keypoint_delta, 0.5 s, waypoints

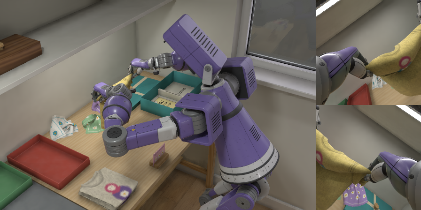R -145 994 1768, -47 87 17, -81 -50 30, 0, tips 16 39 125, 22 53 126, 3 46 125, -12 47 121. L -281 995 1552, -36 87 34, 62 50 -61, 0, tips 15 -37 125, 21 -53 126, 4 -50 126, -13 -47 121. Base. Camera 1281, 0 55 83, 100 0 0

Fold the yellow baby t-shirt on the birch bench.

R449486534484491506486489505t503536481i496477489m503491495 L447486531487491512488488510t505463482i498524489m501510494 B500500500
